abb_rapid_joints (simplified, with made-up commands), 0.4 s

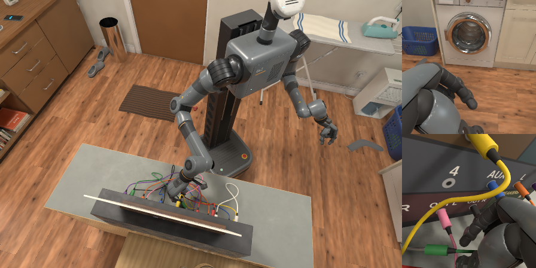R joints -25 30 16 114 0 -86 88, 327 -585 54, 12 2 -99, -7 -100 -2, 4, tips 17 32 124, 25 61 125, 6 44 75, -13 40 66. L joints -13 25 -26 126 -19 -80 115, 482 239 87, 48 -30 -83, -35 -93 14, 12, tips 17 -27 123, 25 -66 125, 6 -44 75, -13 -40 67. Torso joints 716. Base. Camera 594 -684 1076, -43 31 -85, 52 85 5
T_ROB_R: MoveAbsJ [-25.4,30.2,15.9,114.1,0.1,-85.8,88.4], v10, fine, tool0;
T_ROB_R: g_MoveTo 4.3;
T_ROB_R: Set_thumb [17.1,31.7,123.6];
T_ROB_R: Set_index [24.8,61.0,125.3];
T_ROB_R: Set_middle [5.6,43.8,75.0];
T_ROB_R: Set_ring [-13.1,39.9,66.3];
T_ROB_L: MoveAbsJ [-12.6,25.1,-26.4,125.6,-19.2,-80.5,114.7], v10, fine, tool0;
T_ROB_L: g_MoveTo 11.8;
T_ROB_L: Set_thumb [17.2,-26.6,123.2];
T_ROB_L: Set_index [25.2,-66.1,124.6];
T_ROB_L: Set_middle [5.6,-43.8,74.6];
T_ROB_L: Set_ring [-13.1,-40.2,66.8];
Set_torso [716.4];
Set_base [0.0,0.0,0.0];

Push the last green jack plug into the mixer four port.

T_ROB_R: MoveAbsJ [-24.8,30.1,14.9,113.1,-0.8,-85.7,88.8], v20, fine, tool0;
T_ROB_R: Set_thumb [17.0,30.9,123.6];
T_ROB_R: Set_index [24.9,61.4,125.3];
T_ROB_R: Set_middle [5.6,43.9,75.1];
T_ROB_R: Set_ring [-13.3,40.4,65.8];
T_ROB_L: MoveAbsJ [-12.5,25.1,-26.4,125.5,-19.2,-80.5,114.7], v10, fine, tool0;
T_ROB_L: Set_thumb [16.7,-26.0,123.1];
T_ROB_L: Set_index [25.3,-66.0,124.6];
T_ROB_L: Set_middle [5.6,-43.7,73.9];
T_ROB_L: Set_ring [-13.3,-39.8,66.6];
